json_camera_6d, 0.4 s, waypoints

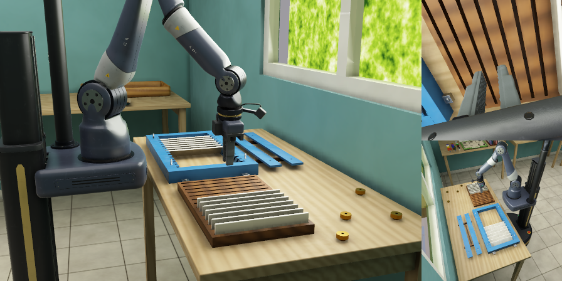R 49 52 1254, -2 94 34, 27 34 -90, 18. Base. Camera 448, 0 -97 -24
{"arm": {"position": [0.049, 0.052, 1.254], "rotation": [0.964, -0.073, 0.256, 0.265, 0.337, -0.904], "gripper": 0.018}, "base": [0.000, 0.000, 0.000]}

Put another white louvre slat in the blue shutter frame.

{"arm": {"position": [0.070, 0.071, 1.178], "rotation": [0.962, -0.072, 0.262, 0.271, 0.234, -0.934], "gripper": 0.018}, "base": [0.000, 0.000, 0.000]}
